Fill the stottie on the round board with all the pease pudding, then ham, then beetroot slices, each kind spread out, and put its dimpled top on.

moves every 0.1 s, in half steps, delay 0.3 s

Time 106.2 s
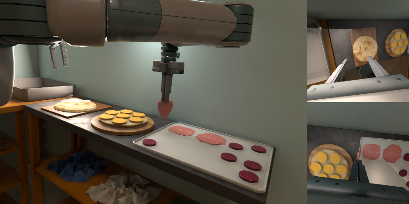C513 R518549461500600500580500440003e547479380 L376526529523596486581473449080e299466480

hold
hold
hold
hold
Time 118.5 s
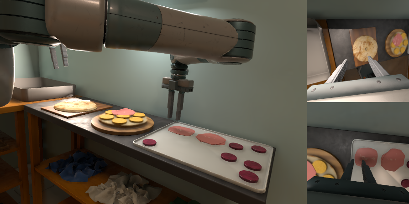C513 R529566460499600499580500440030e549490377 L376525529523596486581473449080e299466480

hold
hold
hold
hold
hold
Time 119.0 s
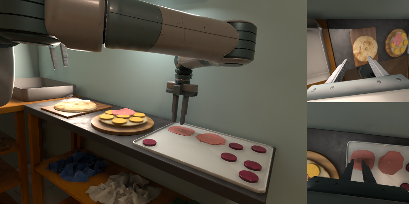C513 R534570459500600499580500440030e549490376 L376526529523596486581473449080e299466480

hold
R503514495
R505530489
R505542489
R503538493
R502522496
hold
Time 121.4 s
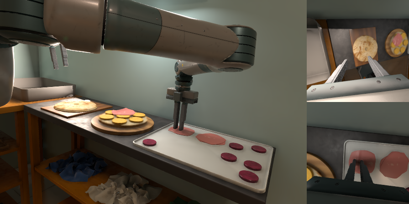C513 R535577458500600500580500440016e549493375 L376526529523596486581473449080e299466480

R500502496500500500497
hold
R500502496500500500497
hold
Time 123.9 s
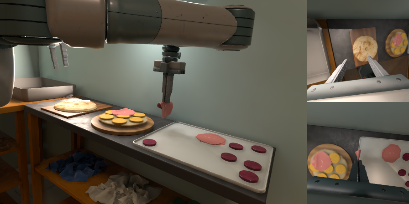C513 R519549460500600500580500440003e548481380 L376525529523596486581473449080e299466480

hold
hold
hold
hold
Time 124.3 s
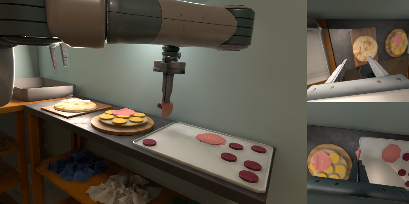C513 R519549460500600500580500440003e548481380 L376525529523596486581473449080e299466480

R473496487
R443494475
R408492460
R387492449
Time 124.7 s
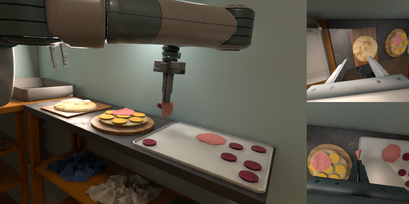C513 R519549460500600500580500440003e548481380 L376526529523596486581473449080e299466480

R374492443
R371492446e487490531
R371498468
R376506495501500503500
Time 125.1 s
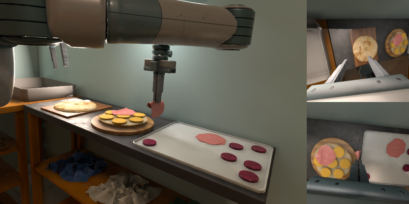C513 R506548454501600500580499440003e547481380 L376525529523596486581473449080e299466480

R397514519505500509500
R426518529510500516500
R450516529516500521500
R464516523519500525500
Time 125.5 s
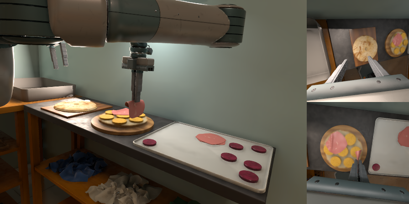C513 R484548448501600500580500440003e544479388 L376525529523596486581473449080e299466480

R468516520521500526500
R470516521520500527500
R469518523520500527500
R472516522520500527500
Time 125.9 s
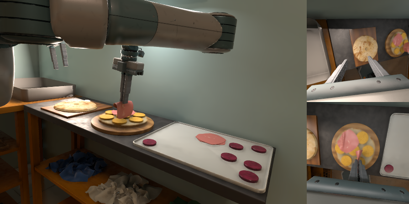C513 R474551453492600506579510440003e543484391 L376526529523596485581473449080e299466480

R474516516521500526500e518536458
R480512513521500526500e517530455
R483512512523500527500
R486512511520500527500
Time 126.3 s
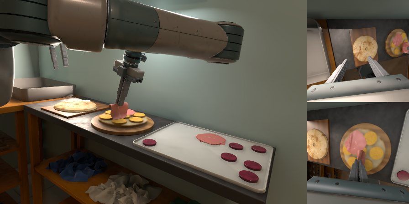C513 R469554457477596517576529442003e545490385 L376526529523596486581473449080e299466480

R485512508520500527500
R485512508520500527500
R485514508521500526500
R484518510521500526500
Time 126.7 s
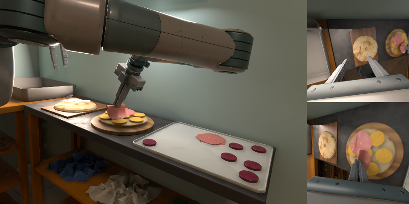C513 R465557460461587530569549448003e548496377 L376525529523596486581473449080e299466480

R484522510519500525500
R483524512516500521500
R484514510511502514500
R487500509505500507526
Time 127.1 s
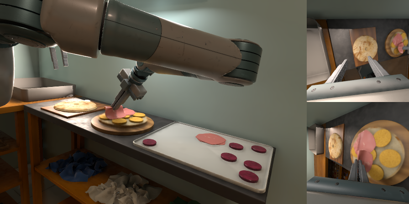C513 R463559462448576539561565454003e550502369 L376526529523596486581473449080e299466480

R488488507
R488484506
R492488503
R496492500
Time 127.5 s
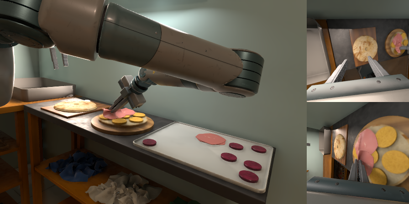C513 R460563464441567545553574459012e550507366 L376526529523596486581473449080e299466480

hold
hold
hold
hold
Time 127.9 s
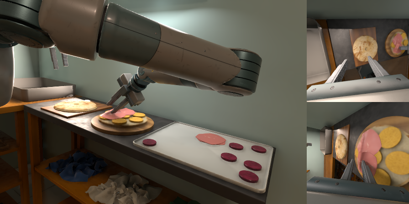C513 R459561465440567544553574459029e550507367 L376526529523596486581473449080e299466480

hold
R501472498
R509448495
R546444487494502490500
R589464477486502482500e513454473
R623484471483502476500e516450463
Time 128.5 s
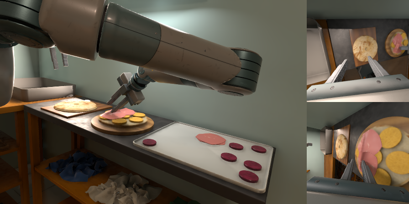C513 R459559465440567544553574460029e550507367 L376526529523596486581473449080e299466480

R636498466479502474500
R639504465479502474500
R640504463477502473500
R642504464477502473500
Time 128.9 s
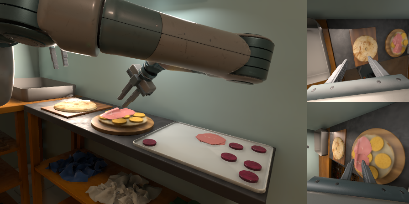C513 R474553461448576540560566454029e552499362 L376526529523596486581473449080e299466480

R642506464477502473500
R641514466478502472500e503476488
R639520465480502473500
R639528465480502473500
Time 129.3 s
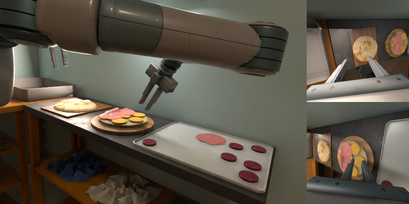C513 R498554456461587530568549446029e554494356 L376525529523596486581473449080e299466480

R637534464480502473500
R636540466480502473500
R634544467480502473500
R634546467479502474500
